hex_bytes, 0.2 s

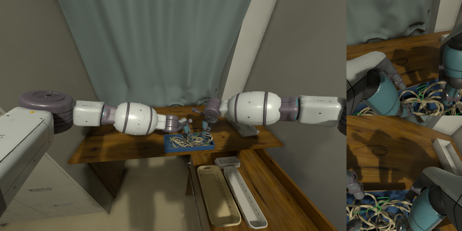R 215 561 567, -13 97 -23, 47 26 84, 17, tips 21 32 153, 23 84 155, 9 54 93. L 111 560 576, 50 87 1, 1 0 -100, 18, tips 21 -31 153, 22 -85 155, 8 -54 93. Base. Head 0 36. Camera 750, 0 58 81, 100 0 0

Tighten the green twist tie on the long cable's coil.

80B7E876A800800800DC48008008008008008008008008007C07DA72F800800800D82800800800800800800800800800800800800800800
